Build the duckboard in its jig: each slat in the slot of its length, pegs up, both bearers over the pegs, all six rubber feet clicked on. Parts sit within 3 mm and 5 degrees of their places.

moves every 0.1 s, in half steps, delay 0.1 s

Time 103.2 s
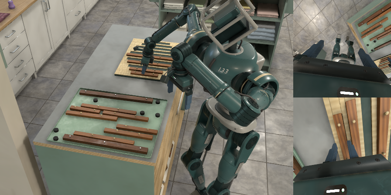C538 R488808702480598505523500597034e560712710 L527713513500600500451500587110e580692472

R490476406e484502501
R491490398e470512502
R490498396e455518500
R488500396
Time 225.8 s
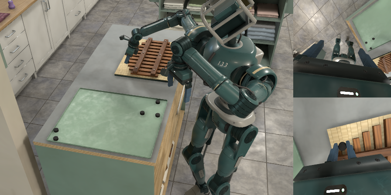C538 R463800725464593508523500597025e556725720 L527713524501600500451500587110e581690481

R555500589501502504500
R555498589501500506500
R553498591503500505500e548518495
R550500588503500504500
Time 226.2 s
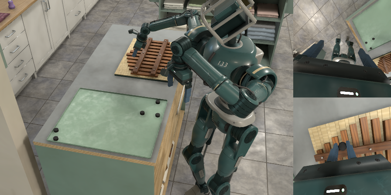C538 R475800745461591509523500597025e566727720 L527713524501600500451500587110e581690481

R546504578501500504500
R534508556
R522512536
R509508516
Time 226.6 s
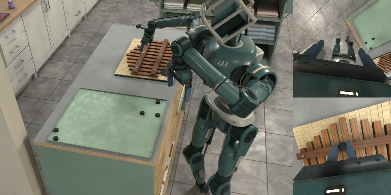C538 R484802760459591509523500597025e569730719 L528713524501600500451500587110e581690481

hold
hold
hold
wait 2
R512504498e512508500 Le499508504
